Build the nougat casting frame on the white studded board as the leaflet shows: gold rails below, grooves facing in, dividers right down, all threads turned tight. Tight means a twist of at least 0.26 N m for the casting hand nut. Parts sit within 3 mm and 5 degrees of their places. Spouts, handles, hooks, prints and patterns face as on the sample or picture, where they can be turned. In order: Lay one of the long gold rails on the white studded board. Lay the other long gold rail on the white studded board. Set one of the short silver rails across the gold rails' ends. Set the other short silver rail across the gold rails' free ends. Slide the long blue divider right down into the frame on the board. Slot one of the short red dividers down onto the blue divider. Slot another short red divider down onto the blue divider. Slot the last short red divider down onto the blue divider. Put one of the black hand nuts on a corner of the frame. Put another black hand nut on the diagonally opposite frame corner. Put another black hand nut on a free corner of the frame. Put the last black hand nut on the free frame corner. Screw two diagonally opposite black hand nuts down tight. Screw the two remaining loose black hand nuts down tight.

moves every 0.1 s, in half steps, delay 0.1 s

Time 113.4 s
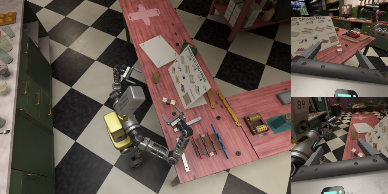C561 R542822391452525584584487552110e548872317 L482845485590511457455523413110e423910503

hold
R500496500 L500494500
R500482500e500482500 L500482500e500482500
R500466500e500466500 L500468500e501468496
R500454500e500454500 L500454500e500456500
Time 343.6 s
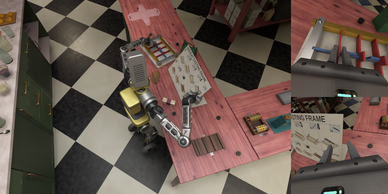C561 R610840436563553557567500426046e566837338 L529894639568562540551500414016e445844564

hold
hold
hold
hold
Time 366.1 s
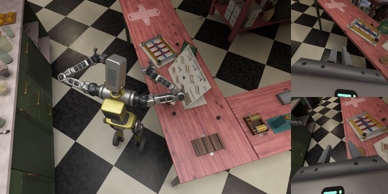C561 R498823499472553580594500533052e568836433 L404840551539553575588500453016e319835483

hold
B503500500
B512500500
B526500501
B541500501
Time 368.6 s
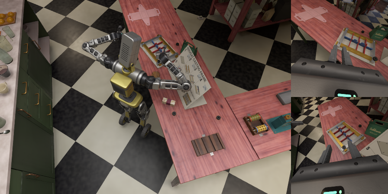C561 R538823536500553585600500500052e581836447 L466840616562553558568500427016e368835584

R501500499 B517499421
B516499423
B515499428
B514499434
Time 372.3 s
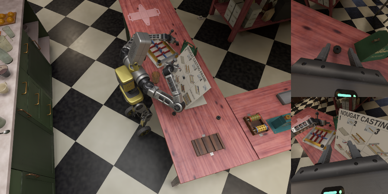C561 R562823504537553576590500456052e564836408 L588889642570562537547500412057e478854617

L507504504
hold
hold
hold
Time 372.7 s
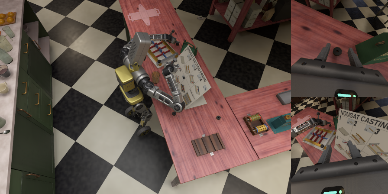C561 R562823504537553576590500456052e564836408 L589890642569562537547500412057e479854617

L503508503
L508520507
L516536509500498500500
L520544510
L516548509
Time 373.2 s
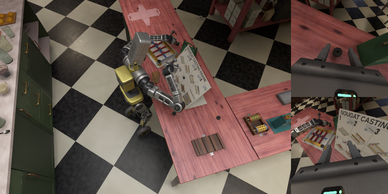C561 R562823504537553576590500456052e564836408 L591896644569562538548500412057e483857614

L508544507
L503534503
L502524501
L500512500
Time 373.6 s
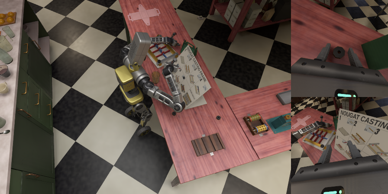C561 R562823504537553576590500456052e564836408 L593904645569562538548500412057e485860612

hold
hold
L499500502500498500460
L500500500500500500460
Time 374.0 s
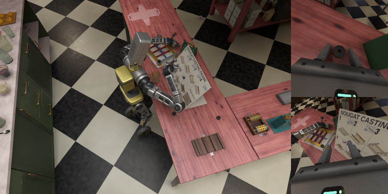C561 R562823504537553576590500456052e564836408 L593905645569562538548500412057e485860611

L500500500500500500460
L500500500500500500490
L500500500500500500490
L500500500500500500490
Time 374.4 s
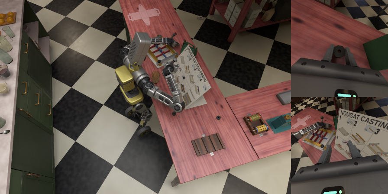C561 R562823504537553576590500456052e564836408 L593905645569562538549500413035e485860611

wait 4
L500484500
L500464500
L497438501e495468515
L490422505e485460520
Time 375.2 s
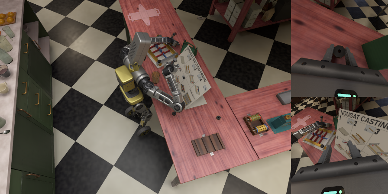C561 R562823504537553576590500456052e564836408 L593900645569562538549500413035e484857613

L468420515500496500500
L445428529500494500500
L425446539500492500500
L412464546500492500500
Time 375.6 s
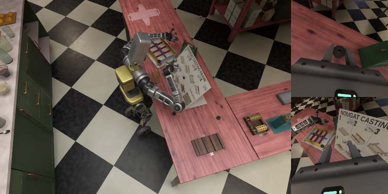C561 R562823504537553577590500456052e563836408 L585884650568561541551500414035e473850619

L405478548500490500500
L405482548499490502500
L405484548499490502500
L405486548500490500500
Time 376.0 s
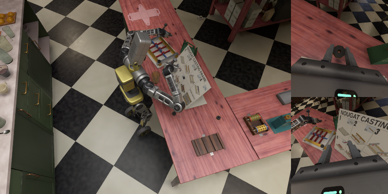C561 R562823504537553577590500456052e563836408 L564879660564562545557500418035e455848624

L405492550500490500500
L410502547500492500500
L432528535500494500500
L458552520500496500500
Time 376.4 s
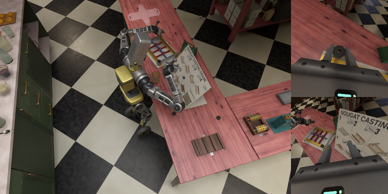C561 R562823504537553577590500456052e563836408 L544878670561561550563500422035e440845623

L482552509
L495534503
L500518500e504498501
L500508500
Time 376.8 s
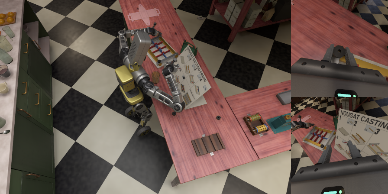C561 R562823504537553576590500456052e564836408 L541888671561562550564500423035e439846623

hold
hold
hold
L502504501
L503506503500498500500
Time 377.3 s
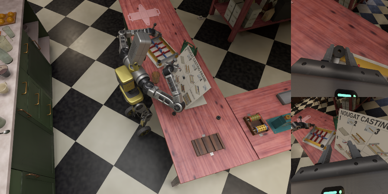C561 R562823504537553576590500456052e564836408 L541888672561562550564500423035e439846623

L503508503
L502510501
L500510500
L500508500500502500500
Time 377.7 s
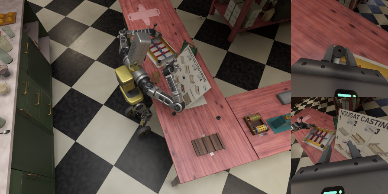C561 R562823504537553576590500456052e564836408 L541890672560561551564500424035e440847623

L500506500499506502500
L498508499499510502500
L500506500500512500500
L500510500500514500500
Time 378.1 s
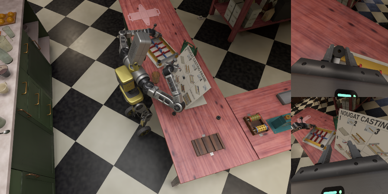C561 R562823504537553577590500456052e564836408 L542891672563562547559500419035e439847623

L500514500500514500500
L500516500499514502500
L498520499497512503500
L498520499499512504500
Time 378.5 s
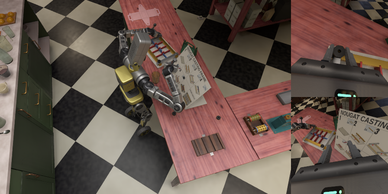C561 R561823504537553577590500456052e564836408 L542891671568561540551500414035e438846623

hold
hold
L499522502497500503500
hold
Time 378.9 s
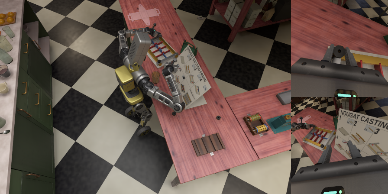C561 R561823504537553577590500456052e564836408 L542891671570561538548500412035e438846623

hold
hold
L500510500499500502500
L500502500500500500500
L500492500
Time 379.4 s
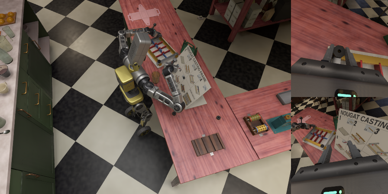C561 R562823504537553577590500456052e564836408 L542891671570561538548500412035e437846623

L500486500500498500500
L500486500500494500500
L500494500499490502500
L499500502500490500500
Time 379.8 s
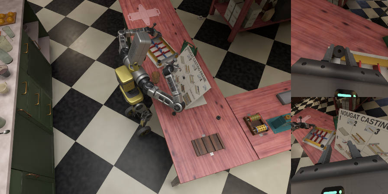C561 R562823504537553576590500456052e564836408 L542889671569561540550500414035e438846623

L499500502500490500500
L499500502499488502500
L500500500499488502500
L500500500500490500500
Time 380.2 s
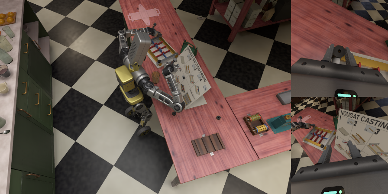C561 R562823504537553576590500456052e564836408 L541889672564562545557500418035e438846623

L497500501498490499500
L497500501498490499500
L499500502500492500500
hold
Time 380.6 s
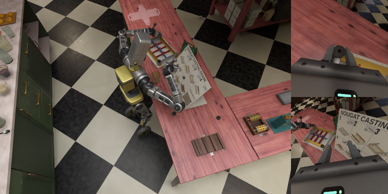C561 R562823504537553576590500456052e564836408 L541889672561562549563500422035e439847623

hold
hold
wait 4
L498504499
L498508499
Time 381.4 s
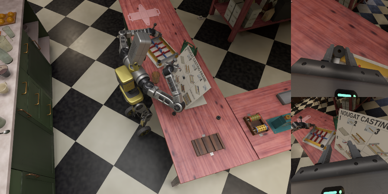C561 R562823504537553576590500456052e564836408 L541889672561562550564500423035e439847623

L500510500
L500510500
L501508498499504502500
L501506498500510500500
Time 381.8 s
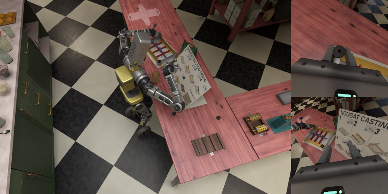C561 R562823504537553576590500456052e564836408 L541891672561562549563500422035e439847623

L503506499500514500500
L501508498500514500500
L503506499500512500500
L501508498500512500500
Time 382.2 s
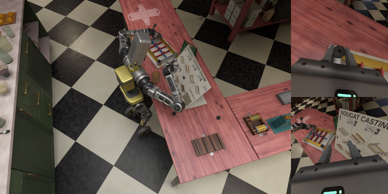C561 R562823504537553576590500456052e564836408 L541892672565562543555500417035e438847623

L503506499500514500500
L503504499500514500500
hold
hold
